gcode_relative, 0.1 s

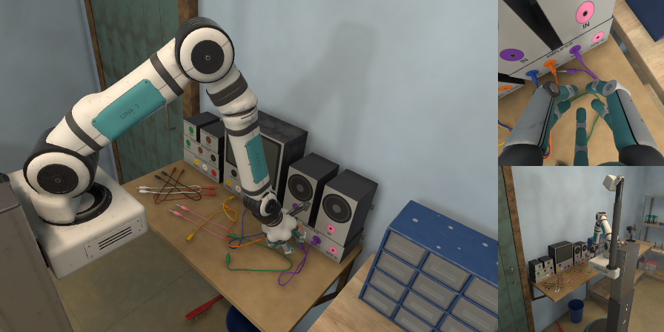R 555 -255 107, 53 -13 -84, -85 -16 -51, 34, tips 0 -22 147, 25 -8 148, 15 21 148, -15 22 148, -25 -8 148. Base. Camera -96 -623 853, 63 55 -55, 69 -72 7

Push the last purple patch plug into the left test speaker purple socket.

G91 G1 X0.0 Y0.0 Z0.0 A0.0 B0.0 C0.0 S27.5
M100 (thumb) 0.0 11.6 -6.7
M100 (index) 0.5 1.0 2.4
M100 (middle) 0.1 1.2 2.8
M100 (ring) 0.9 0.4 2.4
M100 (little) -0.5 2.6 2.4
